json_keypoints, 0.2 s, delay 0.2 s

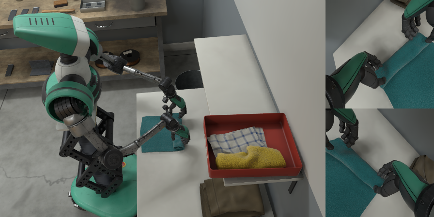R 472 -103 842, -25 4 -97, 95 18 -24, 33, tips 15 23 124, 21 71 125, 4 71 125, -13 71 122, -27 73 109. L 478 64 844, -26 -4 -97, -94 23 24, 34, tips 15 -22 124, 21 -71 125, 4 -71 125, -12 -72 121, -27 -74 109. Base. Camera 387 -1137 2241, 1 67 -74, 100 -8 -6
{"right": {"points": [502.5, -107.9, 958.1, 447.0, -107.9, 848.4, 497.8, -98.5, 835.6], "thumb": [14.9, 22.9, 124.2], "index": [21.1, 71.2, 125.1], "middle": [3.7, 70.9, 125.3], "ring": [-12.6, 71.5, 121.7], "little": [-27.4, 73.0, 109.4]}, "left": {"points": [508.5, 68.9, 960.0, 452.5, 70.0, 850.5, 503.1, 57.6, 837.7], "thumb": [15.0, -22.5, 124.4], "index": [21.2, -70.9, 125.5], "middle": [4.2, -71.3, 125.2], "ring": [-12.2, -71.5, 121.1], "little": [-27.3, -73.7, 109.4]}, "base": [0.0, 0.0, 0.000]}

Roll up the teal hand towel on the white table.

{"right": {"points": [524.3, -108.1, 950.3, 465.4, -108.6, 842.4, 515.6, -99.2, 828.0], "thumb": [14.9, 23.0, 124.2], "index": [21.1, 71.2, 125.0], "middle": [4.6, 71.7, 124.8], "little": [-27.3, 73.1, 109.4]}, "left": {"points": [531.7, 66.6, 952.3, 472.1, 68.3, 844.7, 522.2, 55.9, 830.1], "thumb": [15.0, -22.6, 124.4], "index": [21.3, -70.8, 125.4], "middle": [4.3, -71.6, 125.1], "little": [-27.0, -73.2, 108.9]}, "base": [-0.1, 0.0, 0.000]}
